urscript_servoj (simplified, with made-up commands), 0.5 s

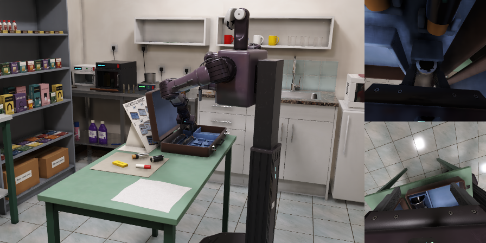R joints 132 72 -139 99 -80 10 22, 439 -443 211, 0 0 -100, -100 0 0, 110. L joints 69 -2 -104 67 -30 -6 74, 473 -241 51, 13 -63 -76, 98 21 0, 35. Torso joints 801. Base. Camera -649 1787 650, 49 -84 -23, -86 -50 2
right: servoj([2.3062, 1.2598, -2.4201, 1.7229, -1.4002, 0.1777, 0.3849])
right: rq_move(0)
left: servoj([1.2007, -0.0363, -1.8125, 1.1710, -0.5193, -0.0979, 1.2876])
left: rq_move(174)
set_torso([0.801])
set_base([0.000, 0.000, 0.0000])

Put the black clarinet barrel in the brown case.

right: servoj([2.3064, 1.2597, -2.4198, 1.7239, -1.4005, 0.1775, 0.3861])
left: servoj([1.2168, -0.0102, -1.7957, 1.2196, -0.5380, -0.1123, 1.3000])
left: rq_move(139)
set_base([0.000, 0.000, 0.0001])
